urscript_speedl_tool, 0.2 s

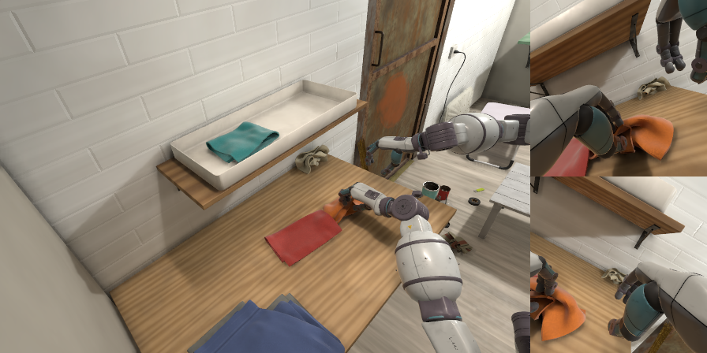R 362 716 931, -29 95 15, -65 -31 69, 44, tips 21 26 153, 30 90 155, 5 91 155. L 242 788 808, -26 85 47, 67 50 -54, 19, tips 21 -38 153, 29 -78 154, 6 -78 154. Base. Camera 844, -7 61 79, 99 11 0

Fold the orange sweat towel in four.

speedl(in_tool([0.000, 0.000, 0.000, 0.00, 0.00, 0.00]), a=5) # right
rq_move(160) # right
set_thumb([0.000, 0.000, 0.000]) # right
set_index([0.000, 0.000, 0.000]) # right
set_middle([0.000, 0.000, 0.000]) # right
speedl(in_tool([0.003, 0.001, 0.033, 0.00, 0.00, 0.00]), a=5) # left
rq_move(210) # left
set_thumb([0.000, 0.000, 0.000]) # left
set_index([0.000, 0.000, 0.000]) # left
set_middle([0.000, -0.005, 0.005]) # left
set_base([0.000, 0.000, 0.00])
